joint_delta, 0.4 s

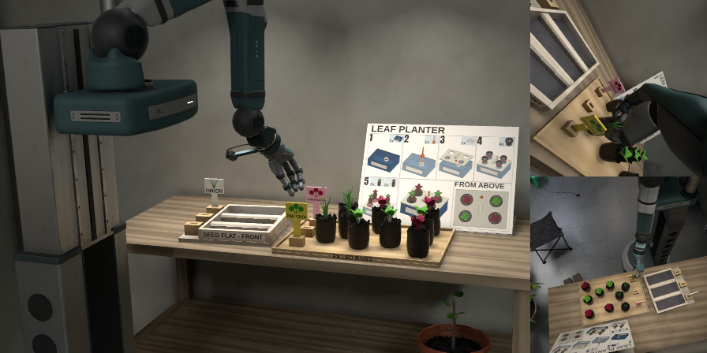R joints -64 60 122 -47 -31, 273 426 159, 37 5 -93, 3 100 6, 25, tips 15 27 124, 21 67 125, 4 67 125. Torso joints 865. Base. Camera 900 -1379 634, -35 91 -22, 93 36 -4

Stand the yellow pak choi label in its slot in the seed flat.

R502506494503498498t500503500i500499500m500498500 B500500500
